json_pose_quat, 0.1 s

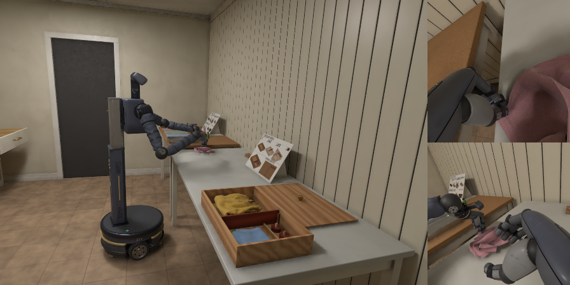R 534 -162 172, 1 83 -55, 95 16 26, 49, tips 15 15 124, 21 79 125, 4 79 125, -12 80 122, -28 82 109. L 737 108 15, -2 0 -100, -97 -25 2, 0, tips 15 -39 125, 21 -50 126, 3 -48 126, -13 -47 122, -28 -49 109. Base. Camera -378 -2128 605, 47 86 -21, 88 -47 4
{"right": {"position": [0.534, -0.162, 0.172], "rotation": [0.276, -0.521, -0.711, -0.383], "gripper": 0.049, "thumb": [0.015, 0.015, 0.124], "index": [0.021, 0.079, 0.125], "middle": [0.004, 0.079, 0.125], "ring": [-0.012, 0.080, 0.122], "little": [-0.028, 0.082, 0.109]}, "left": {"position": [0.737, 0.108, 0.015], "rotation": [0.006, 0.791, -0.612, -0.005], "gripper": 0.000, "thumb": [0.015, -0.039, 0.125], "index": [0.021, -0.050, 0.126], "middle": [0.003, -0.048, 0.126], "ring": [-0.013, -0.047, 0.122], "little": [-0.028, -0.049, 0.109]}, "base": [0.000, 0.000, 0.000]}

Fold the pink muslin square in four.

{"right": {"position": [0.535, -0.162, 0.172]}, "left": {"position": [0.737, 0.108, 0.013], "rotation": [0.006, 0.791, -0.612, -0.006], "thumb": [0.020, -0.079, 0.104], "index": [0.019, -0.028, 0.115], "middle": [0.006, -0.036, 0.119], "little": [-0.028, -0.050, 0.109]}}
